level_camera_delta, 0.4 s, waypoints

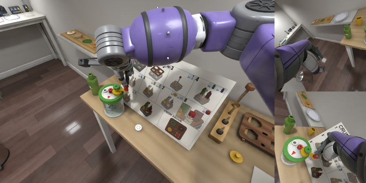R -49 326 365, 9 100 -1, 5 1 100, 0, tips 14 41 123, 23 49 125, 6 49 125, -10 42 59. L -401 265 209, 0 100 0, 29 0 -96, 28, tips 15 -25 124, 24 -68 125, 6 -68 125, -10 -41 66. Base. Head -12 46. Camera 1418, 0 72 70, 100 0 0

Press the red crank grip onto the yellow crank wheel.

R500499499500500500500t502508498i499498499m500497499r500499501 L500499501500500500501t500500500i501500500m500500500r500500500 B500500500
